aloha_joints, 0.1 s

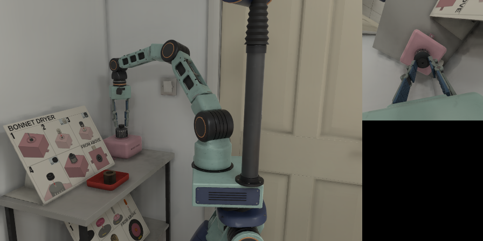R joints 60 44 28 65 -20 75 -151, 459 -434 161, 0 -1 -100, 89 45 0, 38. Torso joints 344. Base. Camera 87 1095 527, 5 -97 -22, -100 -5 0
[1.054, 0.762, 0.490, 1.139, -0.347, 1.312, -2.636, 0.27, 0.344, 0.000, 0.000, 0.000]

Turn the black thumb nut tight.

[1.031, 0.757, 0.448, 1.138, -0.319, 1.307, -2.267, 0.14, 0.345, 0.000, 0.000, 0.000]
